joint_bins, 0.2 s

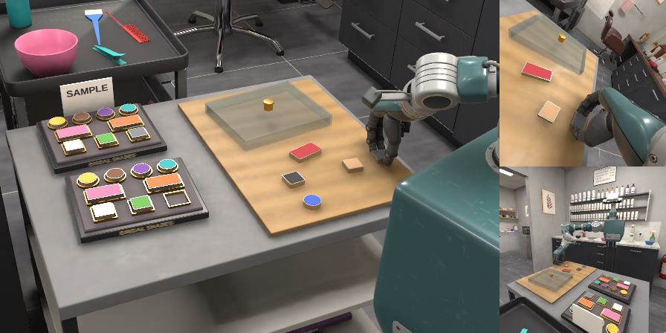R joints 54 85 -71 117 44 -60 71, 474 -386 28, -1 1 -100, 91 -42 -1, 28, tips 15 25 125, 24 68 126, 7 68 126, -10 40 66, -21 39 60. Torso joints 646. Camera -156 518 734, 60 -55 -57, -66 -75 4

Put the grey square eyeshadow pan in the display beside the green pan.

128 128 128 128 128 128 128 28 129 135 126 127 124 127 127 124 126 128 128 127 128 128 127 128
